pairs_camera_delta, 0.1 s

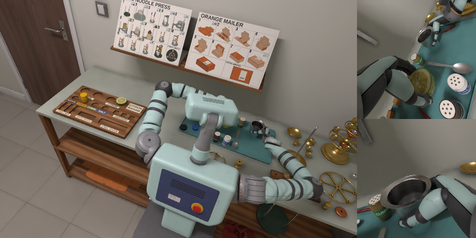R 475 61 1424, -59 -17 79, 77 -40 49, 58, tips 13 0 105, 17 70 105, 3 71 105. L 272 21 1323, -10 70 70, -78 38 -49, 52, tips 13 -6 105, 17 -71 105, 4 -70 105. Base. Camera 1056, 9 -71 -70

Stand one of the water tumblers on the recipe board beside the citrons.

R: position x=+1 y=-5 z=-5 grip=-15 thumb thumb_x=+1 thumb_y=+29 thumb_z=-1 index index_x=-1 index_y=-21 index_z=-4 middle middle_x=+0 middle_y=-11 middle_z=-2 | L: position x=+0 y=+0 z=+0 grip=-15 thumb thumb_x=+0 thumb_y=-12 thumb_z=+0 index index_x=+0 index_y=+8 index_z=+0 middle middle_x=+0 middle_y=+4 middle_z=-1 | base forward=+0 left=+0 turn_left=+0.0
